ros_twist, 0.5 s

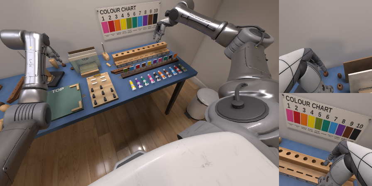R 741 -483 165, 6 34 -94, 99 -14 1, 19, tips 14 26 134, 16 76 136, 6 47 80, -11 44 71. L 885 163 119, 12 -31 -94, -98 -20 -6, 26, tips 14 -22 134, 16 -80 135, 6 -47 80, -11 -44 71. Base. Head -27 52. Camera 123 -36 508, 54 -28 -79, -45 -89 0

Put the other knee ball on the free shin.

right_twist: {linear: {x: 0.000, y: 0.000, z: 0.000}, angular: {x: 0.00, y: 0.00, z: 0.00}}
right_gripper: {position: 0.019}
right_thumb: {thumb_x: 0.000, thumb_y: 0.000, thumb_z: 0.000}
right_index: {index_x: 0.000, index_y: 0.000, index_z: 0.000}
right_middle: {middle_x: 0.000, middle_y: 0.000, middle_z: 0.000}
right_ring: {ring_x: 0.000, ring_y: 0.000, ring_z: 0.000}
left_twist: {linear: {x: 0.017, y: -0.022, z: -0.106}, angular: {x: -0.07, y: 0.09, z: 0.09}}
left_gripper: {position: 0.026}
left_thumb: {thumb_x: 0.000, thumb_y: 0.000, thumb_z: 0.000}
left_index: {index_x: 0.000, index_y: 0.000, index_z: 0.000}
left_middle: {middle_x: 0.000, middle_y: 0.000, middle_z: 0.000}
left_ring: {ring_x: 0.000, ring_y: 0.000, ring_z: 0.000}
cmd_vel: {linear: {x: 0.000, y: 0.000}, angular: {z: 0.000}}
head: {pan: 0.00, tilt: 0.00}
